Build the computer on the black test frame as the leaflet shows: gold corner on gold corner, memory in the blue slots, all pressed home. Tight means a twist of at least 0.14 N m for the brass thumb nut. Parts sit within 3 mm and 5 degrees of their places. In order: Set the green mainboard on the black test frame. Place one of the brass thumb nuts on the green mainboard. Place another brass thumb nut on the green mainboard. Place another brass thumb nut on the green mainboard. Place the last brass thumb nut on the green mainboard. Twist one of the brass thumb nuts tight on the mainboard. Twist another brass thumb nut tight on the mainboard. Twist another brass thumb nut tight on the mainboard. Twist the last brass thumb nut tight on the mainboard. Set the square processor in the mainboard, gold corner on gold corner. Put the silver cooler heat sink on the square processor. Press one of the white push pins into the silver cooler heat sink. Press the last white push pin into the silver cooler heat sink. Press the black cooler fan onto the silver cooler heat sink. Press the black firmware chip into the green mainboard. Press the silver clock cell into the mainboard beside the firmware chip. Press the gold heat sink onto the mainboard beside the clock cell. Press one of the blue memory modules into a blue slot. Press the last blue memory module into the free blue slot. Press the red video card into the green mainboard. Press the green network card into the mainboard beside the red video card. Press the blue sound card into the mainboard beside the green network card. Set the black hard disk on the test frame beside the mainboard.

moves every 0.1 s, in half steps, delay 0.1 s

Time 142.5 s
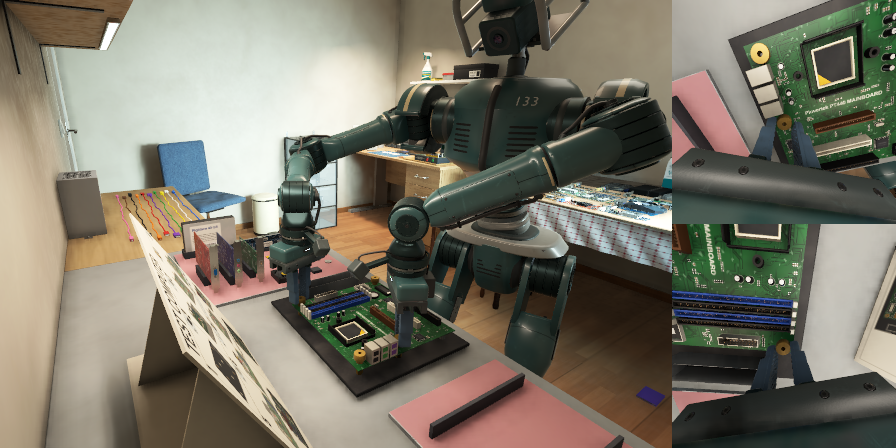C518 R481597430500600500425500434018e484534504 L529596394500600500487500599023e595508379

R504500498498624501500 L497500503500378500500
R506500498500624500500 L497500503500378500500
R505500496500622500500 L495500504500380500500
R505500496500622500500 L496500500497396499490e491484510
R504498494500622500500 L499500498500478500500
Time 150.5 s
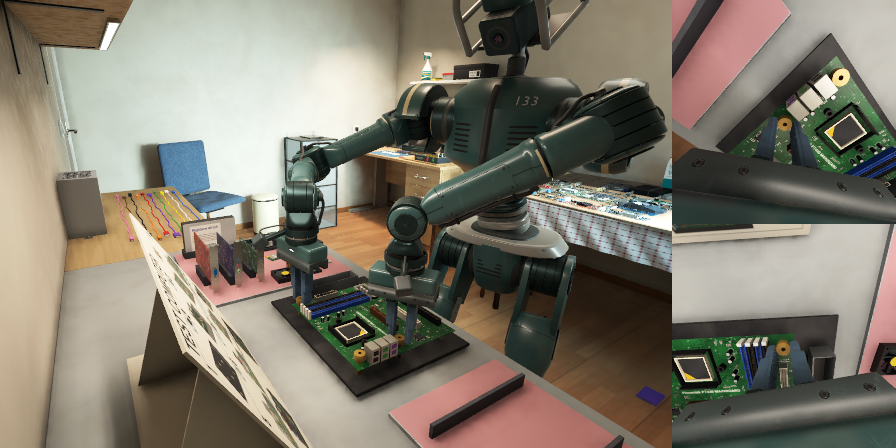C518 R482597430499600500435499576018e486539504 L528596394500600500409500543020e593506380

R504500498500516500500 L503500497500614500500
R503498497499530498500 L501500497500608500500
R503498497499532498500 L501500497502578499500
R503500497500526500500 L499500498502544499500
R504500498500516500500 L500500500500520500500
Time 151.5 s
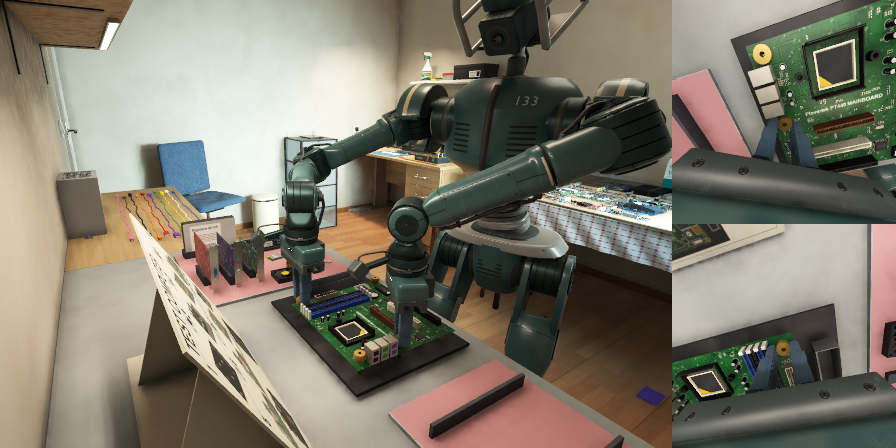C518 R483597429500600500453499588023e486540504 L529596393500600500496500600021e595509378

hold
hold
L502500499
hold
hold
hold
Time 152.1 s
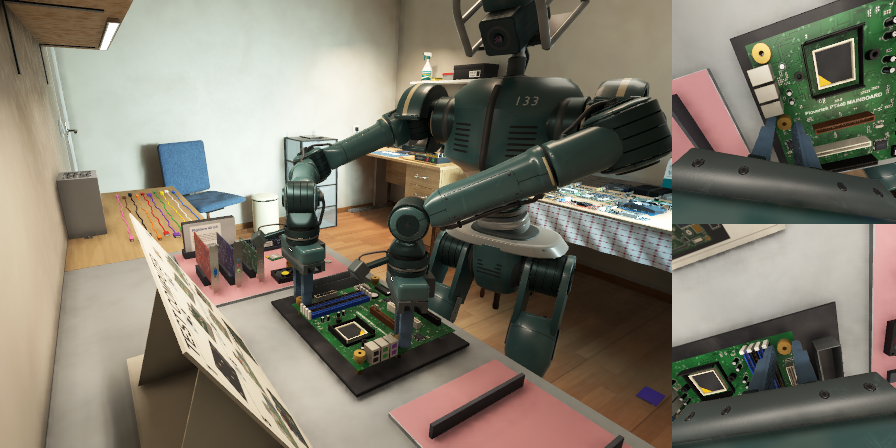C518 R483597429500600500453500588023e486540504 L529596393500600500496500600024e595509378

R500480500 L500480500
R498458501 L500456500
R497430503 L503426497
R499418513500500500511 L511414489
R492446544500496500500 L538434467500494500500
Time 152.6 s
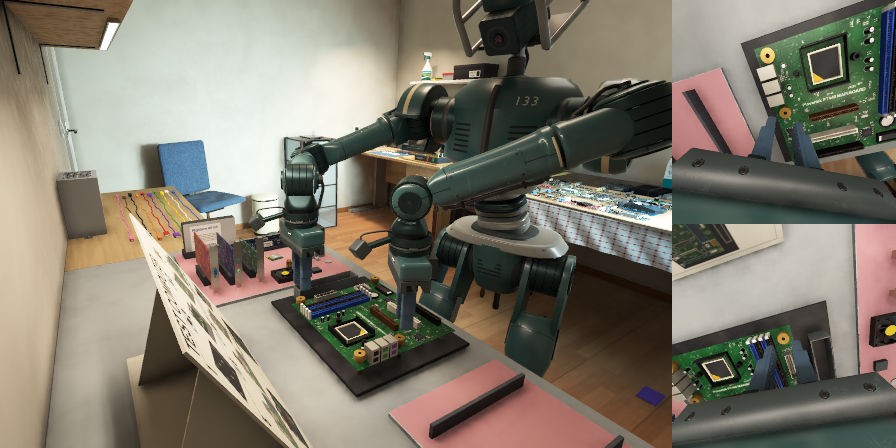C518 R483586430500600500453500589023e485537504 L530585393500600500496500600024e597504377

R483486579500494500500 L566468445502486499500e567470464
R480514597502492499500 L580490432502484499500e579480461
R479522602502492499500 L582496431500484500500e583484466
R479524602500492500500 L584498431499484498500
R478524600499492498500 L582498431499484498500
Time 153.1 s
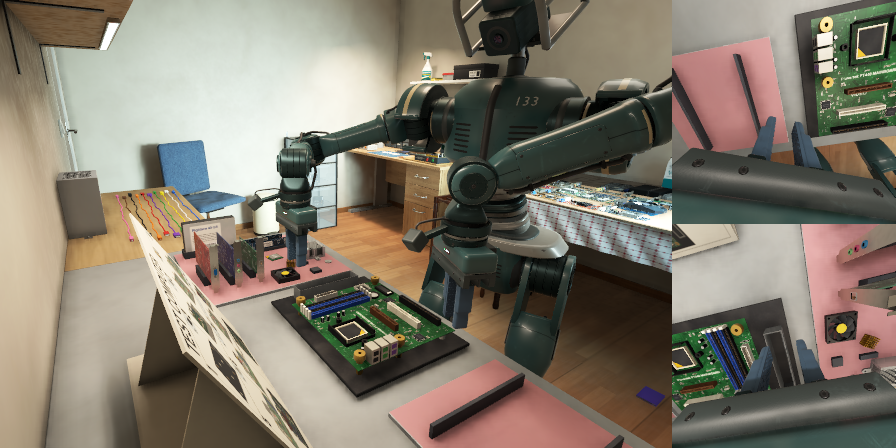C518 R478584452499600500448499586034e482533523 L548578378499600500484500599024e615495369

R480524599499492498500 L580498432500486500500
R480524599500494500500 L577500434500486500500
R480524599502494499500 L561498449500488500500
R478524600502492499500 L540498466499492498500
R478524600500492500500 L519500483
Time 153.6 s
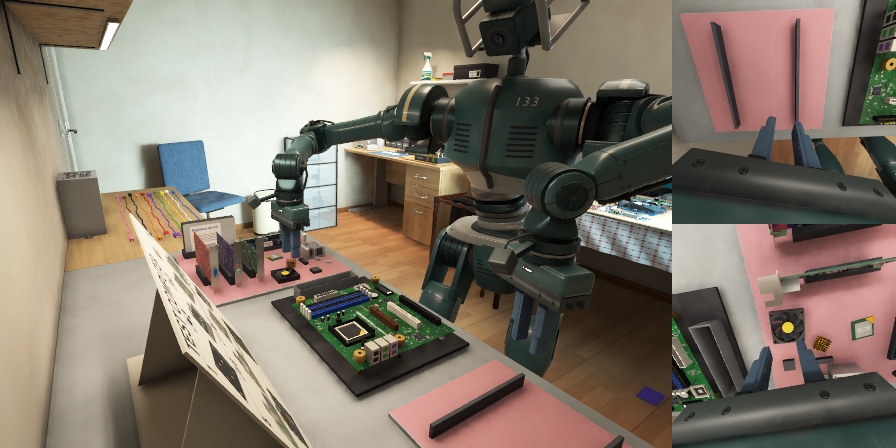C518 R472591478500600500442500582034e487526548 L568578362499600500472500596024e637495364

R478524600500494500500 L506500493
R480524597499494498500
R480522593500494500500
R484516571500494500500
R491512547
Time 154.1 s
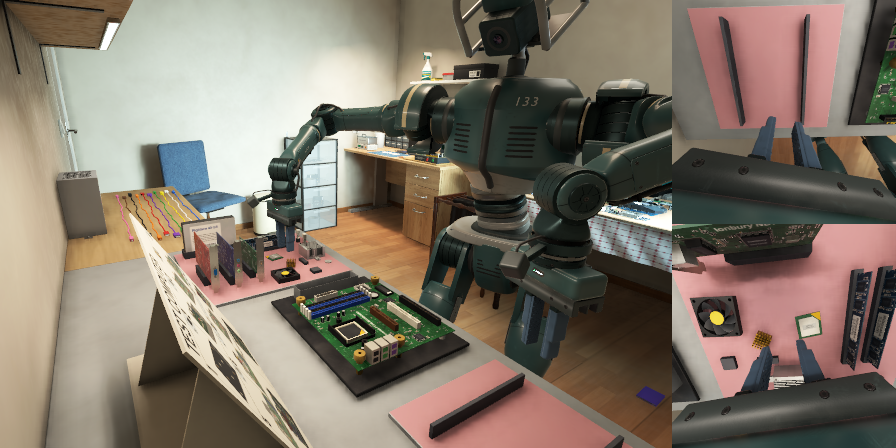C518 R466597504499600500437500578034e495513565 L569577361500600500471500596024e639495364

R495506524 L500502500
hold
hold
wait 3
R502502499
hold
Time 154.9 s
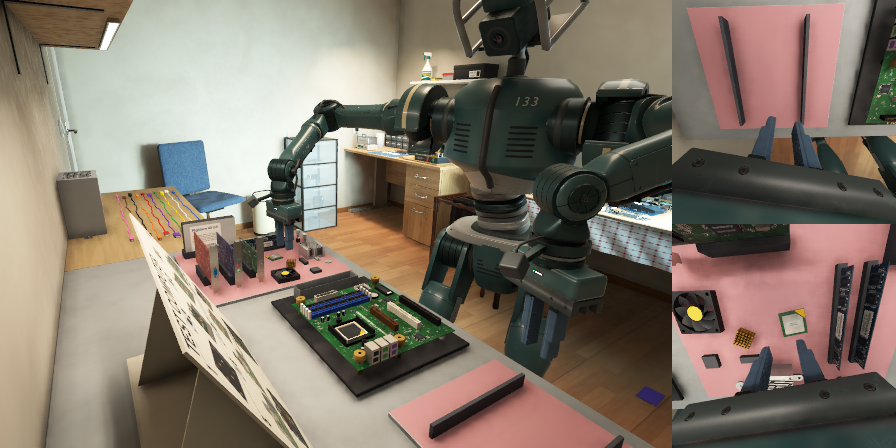C518 R465598508500600500436500577034e497510568 L569578361500600500471500596024e639495364

hold
hold
R478500500
R459502500
R459518500500502500500
R471536499
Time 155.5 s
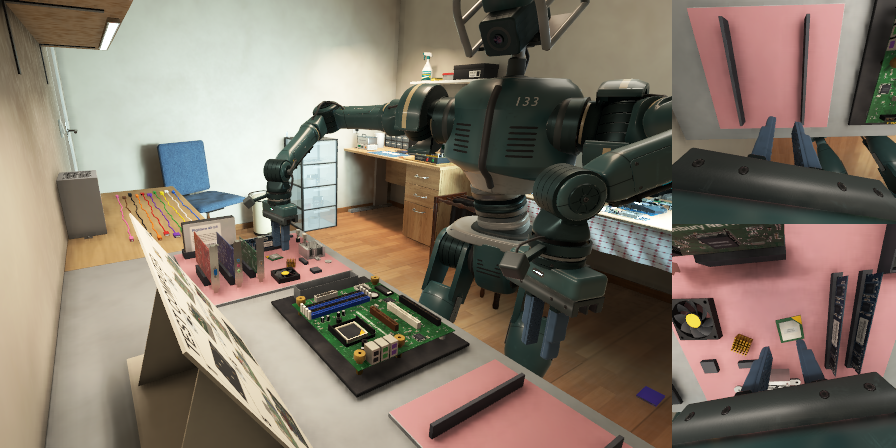C518 R462598508500600500436500577034e496512566 L569578361500600500471500596024e639495364

R485538500
R496526500
R500512500
R500504500
hold
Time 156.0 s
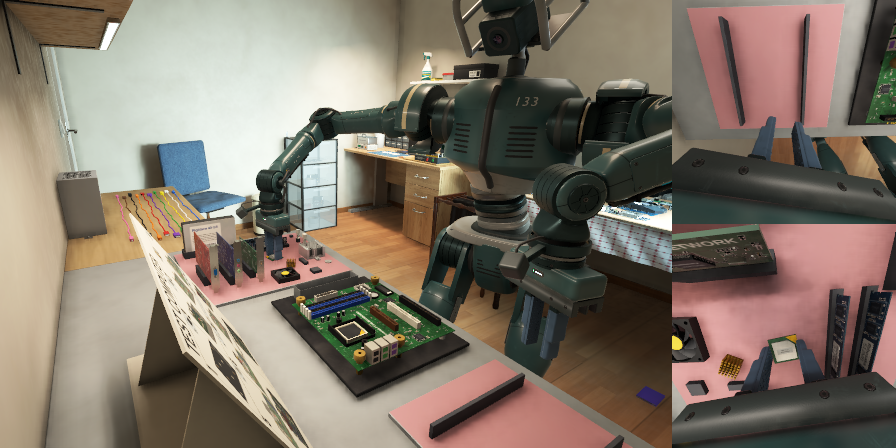C518 R457605508500600500437500578034e494516563 L569578361500600500471500596024e639495364

R500502500500500500488
hold
hold
hold
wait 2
R500482500
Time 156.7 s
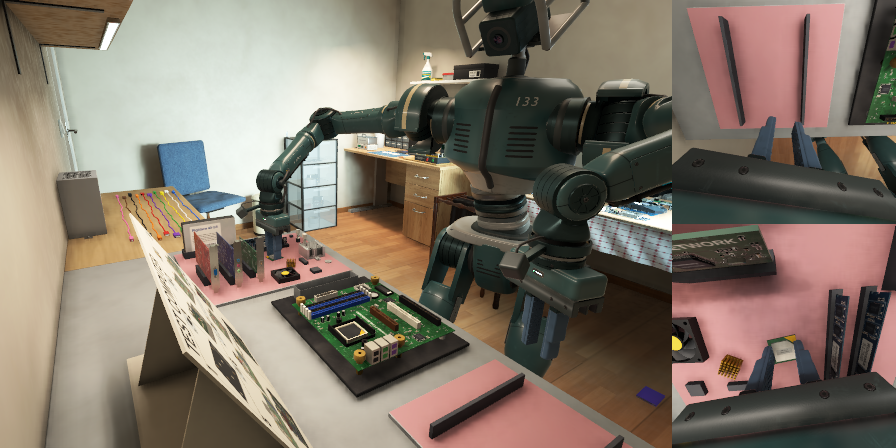C518 R457605508499600500437499578028e494516563 L569578361500600500471500596024e639496364

R501462497
R508442482500490500500
R516436465500476500500
R524454447500456500500
R530480431500440500500
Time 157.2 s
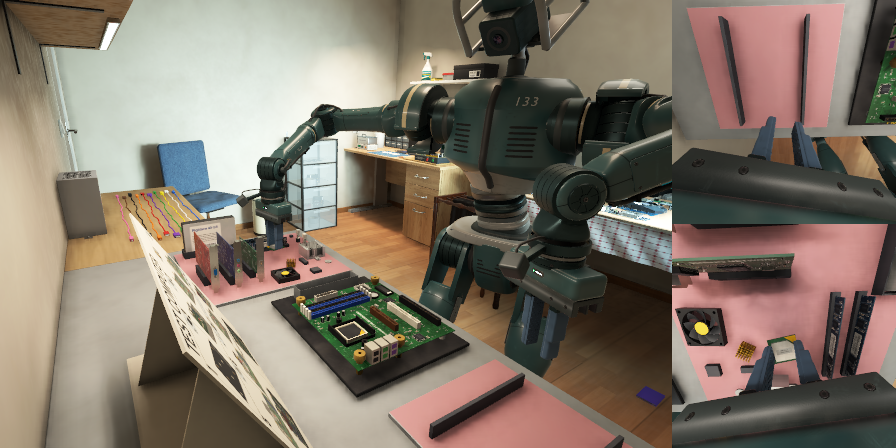C518 R458594504499600500431500572028e495514565 L569578361500600500471500596024e639495364

R536496420500432500500
R537500418500430500500e475536454
R537502418500432500500e474536448
R537502418500432500500e474534443
R539502417499432498500
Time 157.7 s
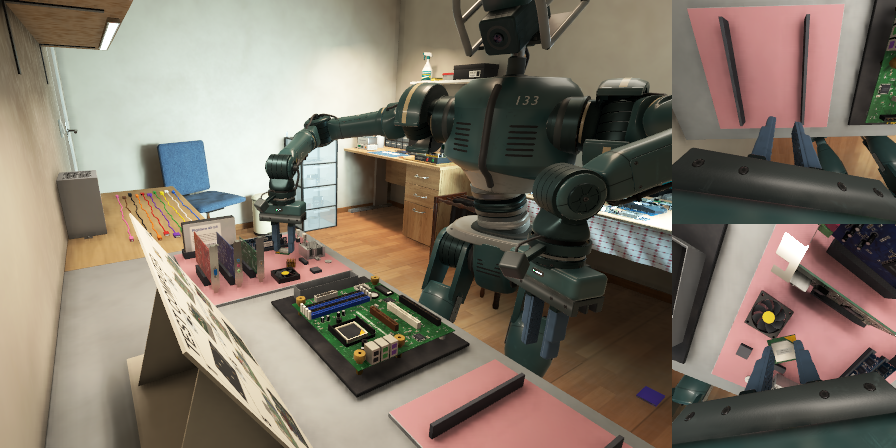C518 R468592484500600500402499521028e489522554 L569578361500600500471500596024e639495364

R539500417498432501500
R539502417498432501500
R537502418498432501500
R537502418500434500500
R537500416500432500500
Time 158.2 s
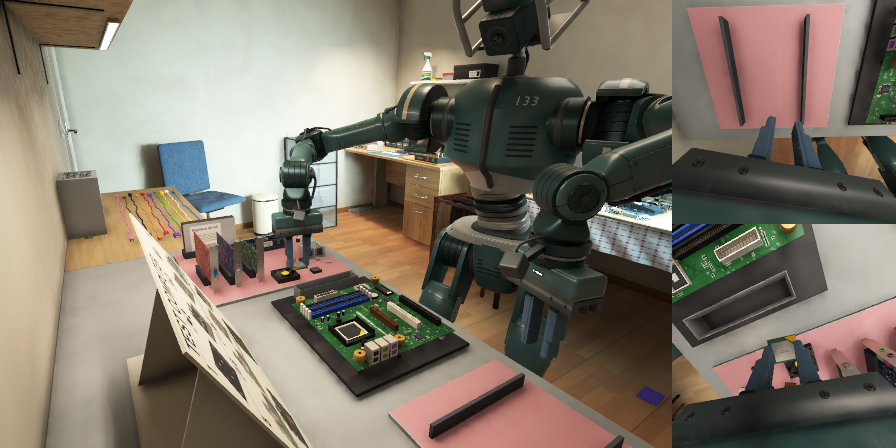C518 R479593462500600500409500458028e484531536 L569578361500600500471500596024e639495364

R537502418500432500500
R537502418498432501500
R537502418498432501500
R537500418500432500500
R537500418500432500500
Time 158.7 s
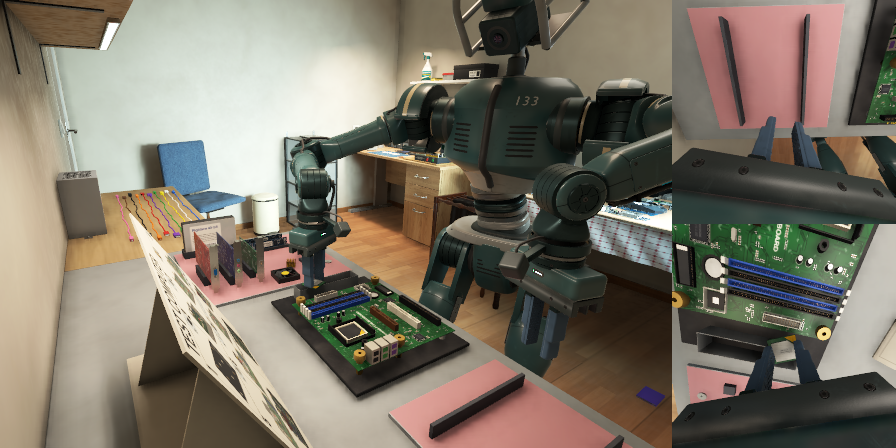C518 R489593440500600500451500413028e484536514 L569578361500600500471500596024e639495364

R539502417498432501500
R537502418498432501500
R537500416500432500500
R537502418500432500500
R535502423498436501500
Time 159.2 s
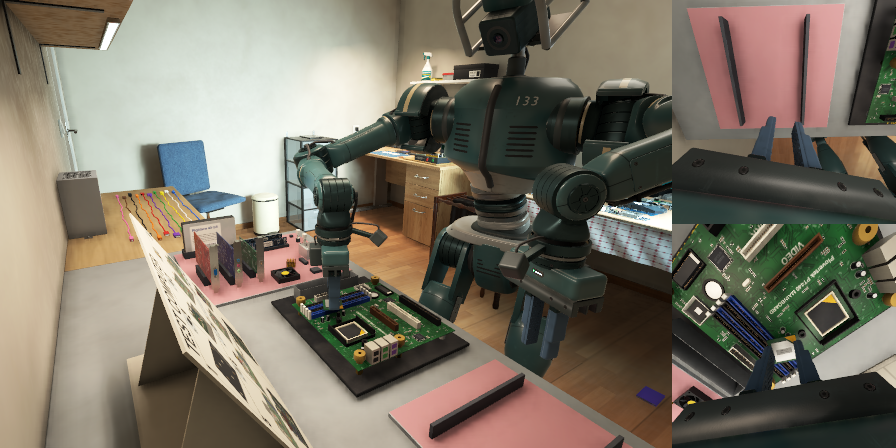C518 R500594417500600500512500401028e488536491 L569578361500600500471500596024e639495364

R527500439498450501500
R517500458498466501500
R509500479500482500500
hold
hold
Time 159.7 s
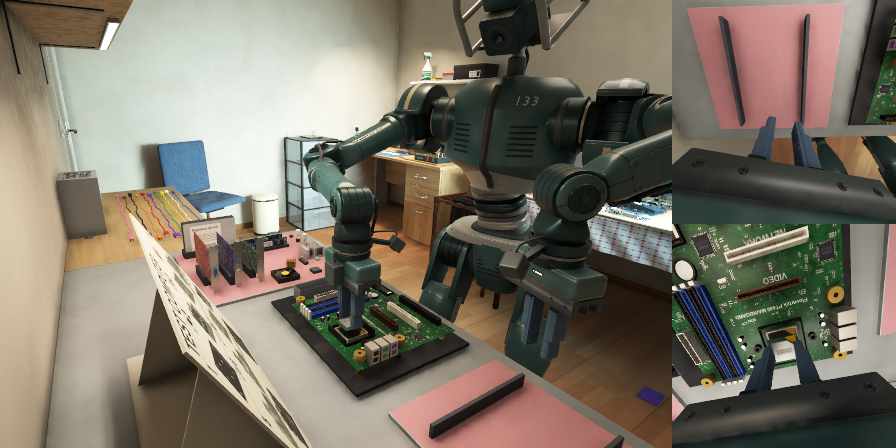C518 R506594404500600500549500413028e495535477 L569578361500600500471500596024e639495364

hold
hold
hold
R499500503
hold
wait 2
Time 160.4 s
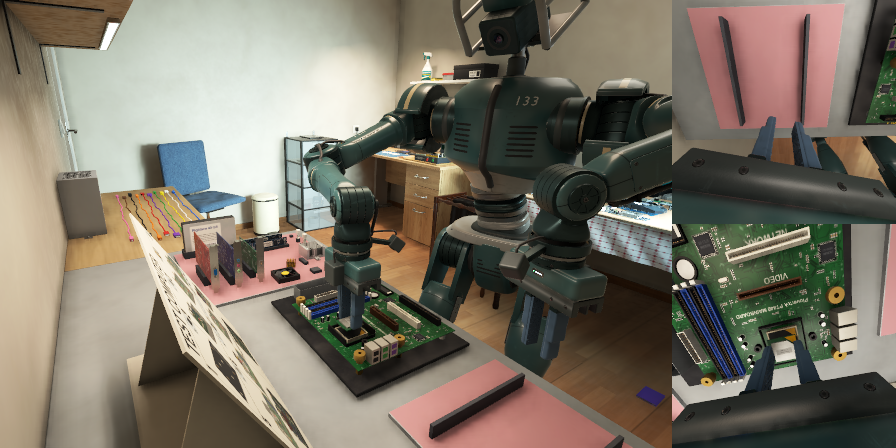C518 R506594404500600500550500413028e495535478 L569578361500600500471500596024e639495364

R504510498
R504520500
R504520500
R502514499
R500512500
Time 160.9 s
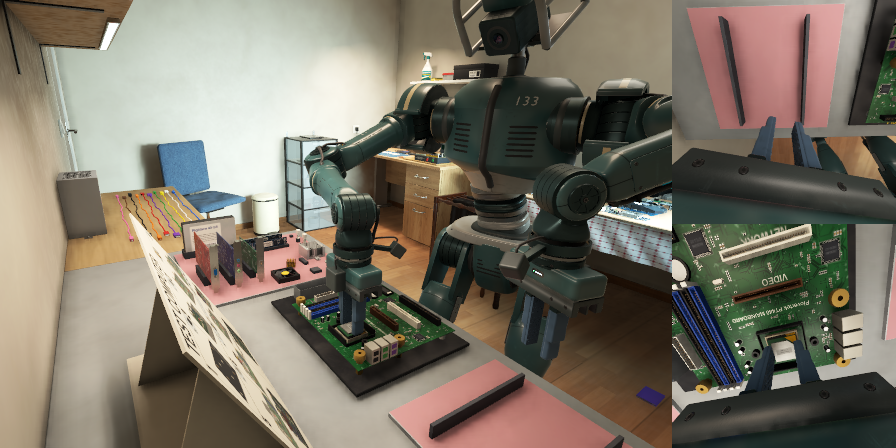C518 R507597404500600500550500413028e495536477 L569578361500600500471500596024e639495364

R501510502
R501508502
hold
hold
R500506500500500500510
R500504500500500500506
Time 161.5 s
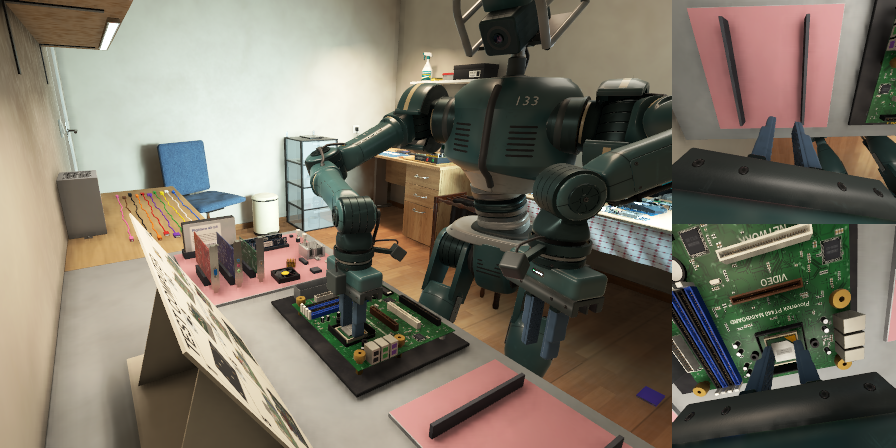C518 R507598404500600500550500413028e496537477 L569578361500600500471500596024e639495364

hold
R497504503
hold
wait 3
R498482505
R496464512500502500536
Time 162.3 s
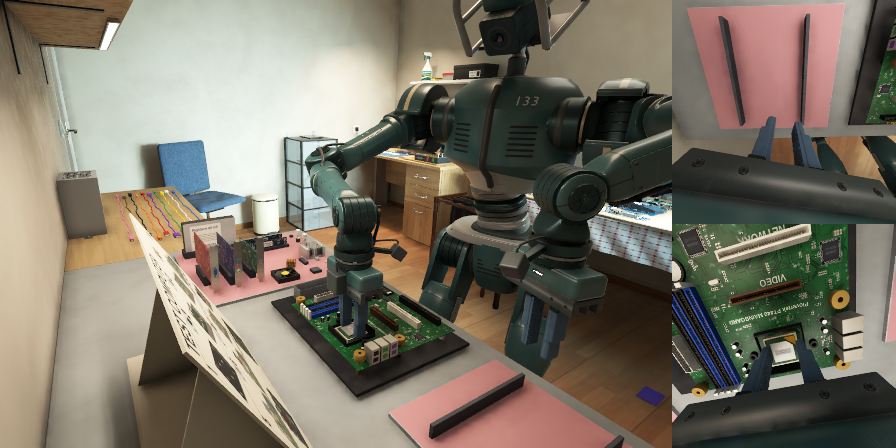C518 R507598403500600500550500413033e496537477 L569578361500600500471500596024e639495364

R490466545500518500500
R483484585500536500500
R477498607502544499500
R479502611502546499500
R480504610502546499500
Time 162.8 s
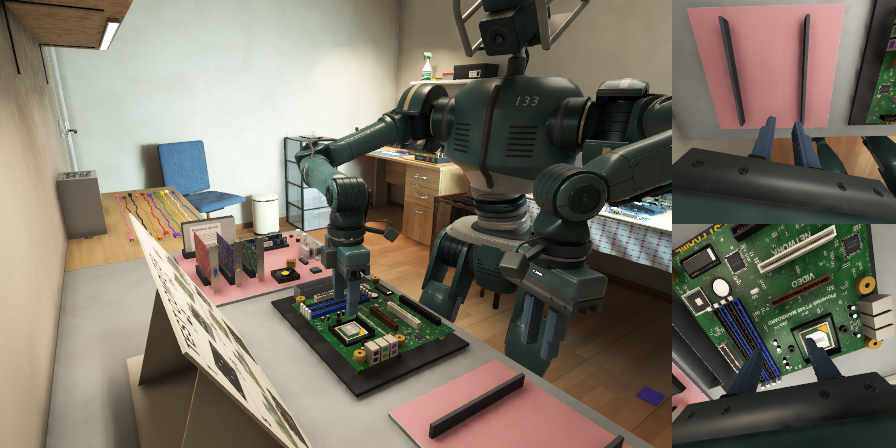C518 R503592419500600500531500405062e488535492 L569578361500600500471500596024e639495364

R479502611499546498500
R479502611499546498500
R479504611502546499500
R479504611502546499500
R478502609502546499500
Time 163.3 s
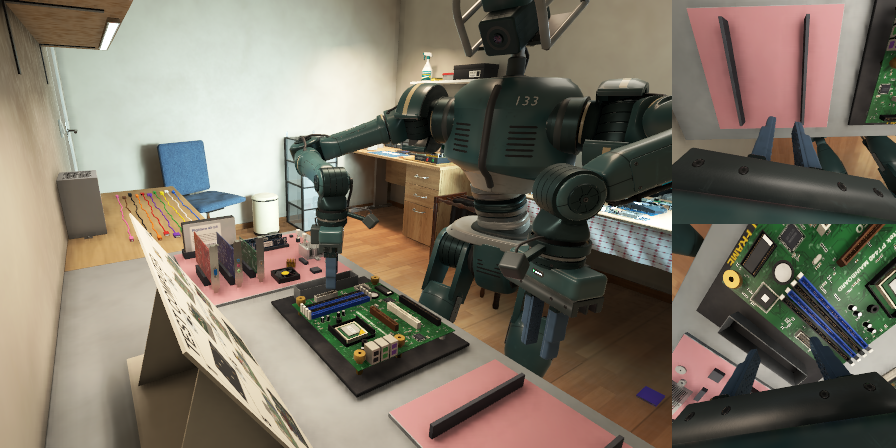C518 R497593448500600500488499401069e483534522 L569578361500600500471500596024e639495364

R480502608502544499500
R480504608500544500500
R479504611500546500500
R479502611501546497500
R478502609501546497500
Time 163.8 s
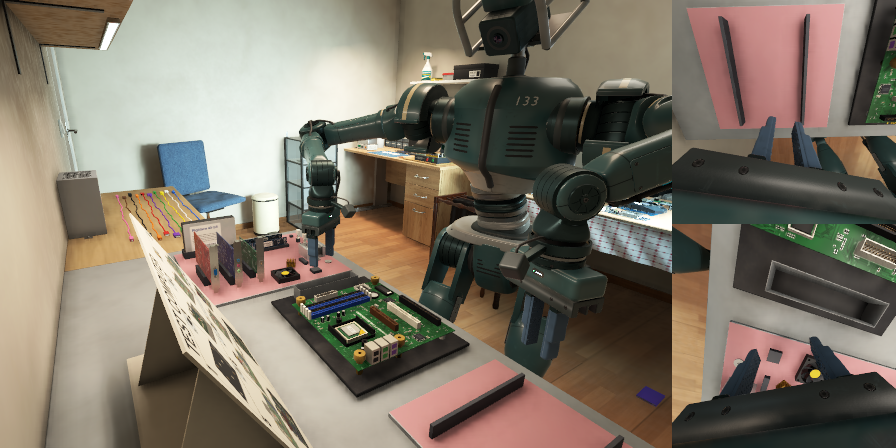C518 R491594478499600499448499414069e488524551 L569578361500600500471500596024e639495364

R478504609502544499500
R480504608500544500500
R479502602500542500500
R483502580500534500500
R488502555502524499500
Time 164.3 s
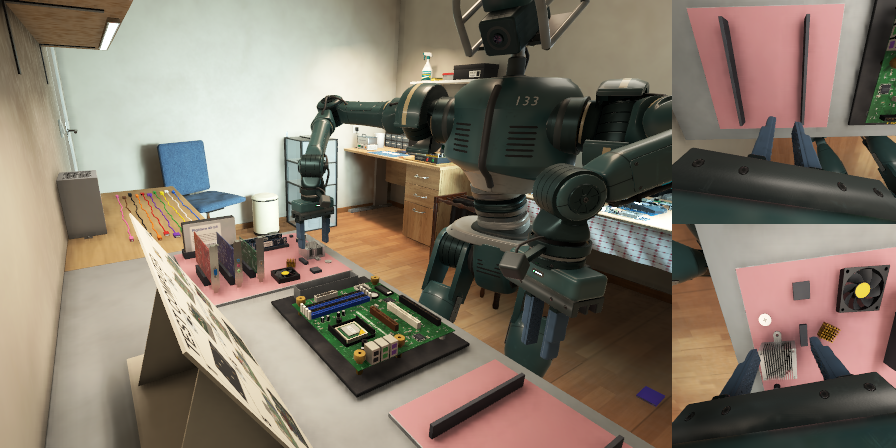C518 R485594506500600499418500442069e501505572 L569578361500600500471500596024e639495364

R494502528502512499500
hold
hold
hold
R501510497500502500500
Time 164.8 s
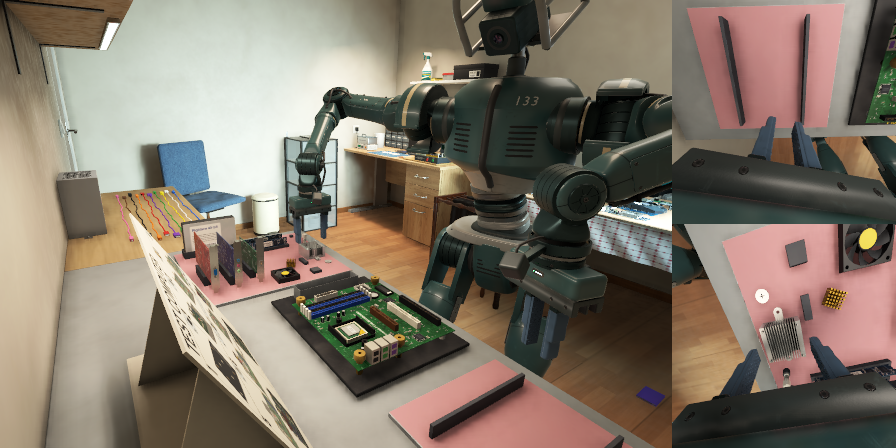C518 R483595514500600500413500451069e504501574 L569578361500600500471500596024e639495364

R501522497
R502528499
R500528500
R499524498
R500516500
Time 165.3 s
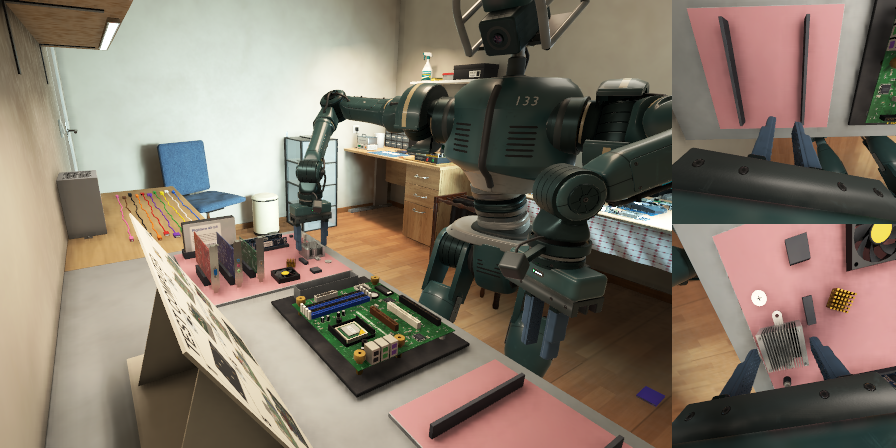C518 R483600514500600500412500452069e502503573 L569578361500600500471500596024e639495364

R502508499
hold
R500500500
R500500500500500500481
hold
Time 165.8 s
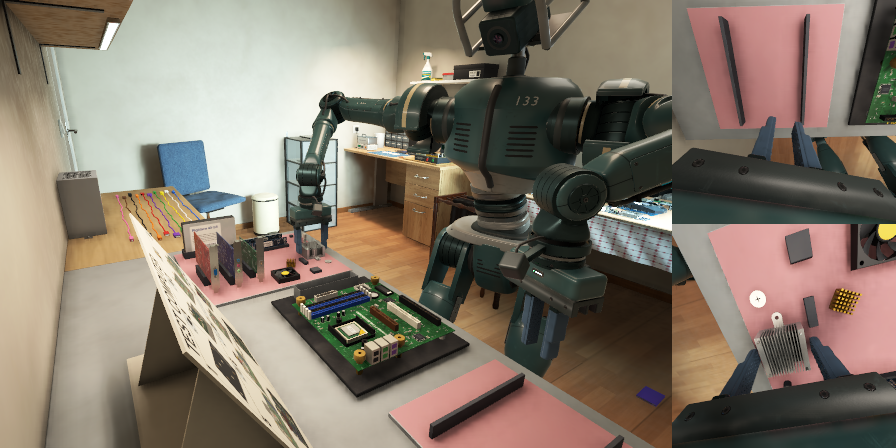C518 R483602514500600500412500452069e502504572 L569578361500600500471500596024e639495364

hold
hold
hold
hold
R500480500500500500504
R500458496
